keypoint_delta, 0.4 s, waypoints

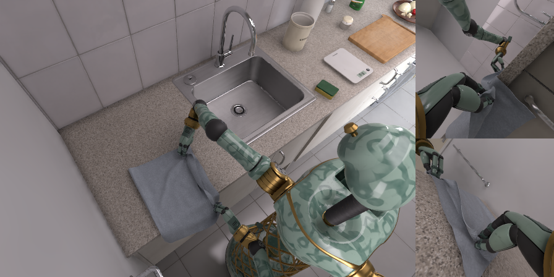R -49 936 494, -17 94 -30, -44 -35 -83, 0, tips 12 31 105, 17 41 105, 4 40 106. L 85 980 284, -57 62 54, 45 78 -42, 0, tips 14 -41 102, 19 -46 107, 4 -31 101. Camera 1867, 4 85 52, 100 -5 0

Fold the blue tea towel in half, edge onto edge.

R503505501499499500499499500t501515495i500489496m500495498 L499512510502505496501506497t504472481i495530483m500505496
